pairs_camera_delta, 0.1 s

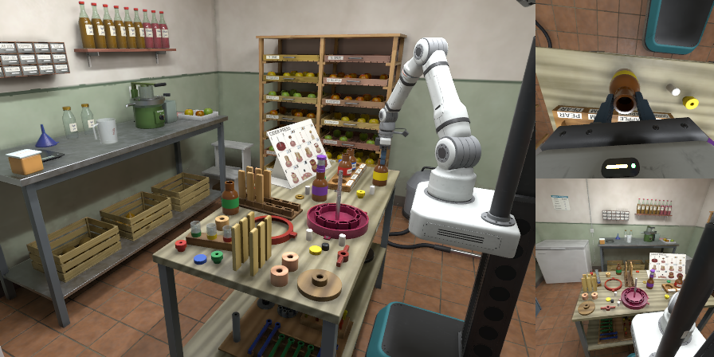R 565 -88 1698, -1 94 35, -28 34 -90, 37. Base. Camera 647, 0 -93 -35

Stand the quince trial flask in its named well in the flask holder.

position x=-3 y=-10 z=-5 rotation rx=+0.0 ry=+1.1 rz=-0.1 grip=-8
